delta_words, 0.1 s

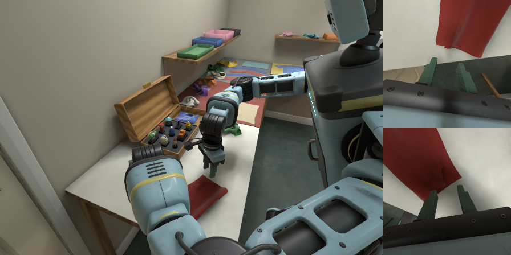R 82 532 516, 1 100 0, -41 1 91, 40. L -97 527 340, 0 100 -1, 73 0 -69, 40. Base. Camera 1374, 1 55 84, 100 -3 0

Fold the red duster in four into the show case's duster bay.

R right 4 down 2 near 7 cw 9 open 3 L right 0 B500500500
